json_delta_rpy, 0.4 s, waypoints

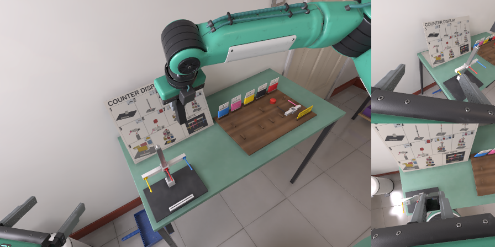R 587 49 1158, 38 2 -92, 7 -100 0, 23. L 479 410 1100, 79 -46 -40, -53 -84 -9, 110. Base. Camera 196 164 1515, 64 -21 -74, -42 -90 -11

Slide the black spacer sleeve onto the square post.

{"right": {"position": {"x": -19.3, "y": 91.0, "z": -3.5}, "rotation": {"roll": 0.3, "pitch": -0.2, "yaw": 0.1}, "grip": 0.00}, "left": {"position": {"x": -0.1, "y": -0.1, "z": 0.0}}, "base": {"forward": -0.2, "left": 0.0, "turn_left": 0.0}}
